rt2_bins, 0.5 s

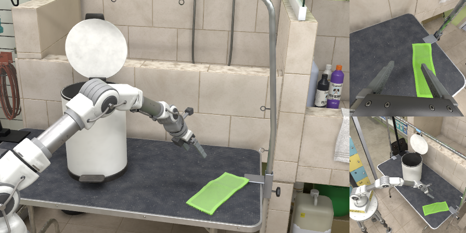R 769 160 154, 61 10 -79, 18 -98 1, 76. Camera -138 -988 906, 53 75 -39, 82 -57 2

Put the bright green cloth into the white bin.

0 151 68 74 129 133 113 12
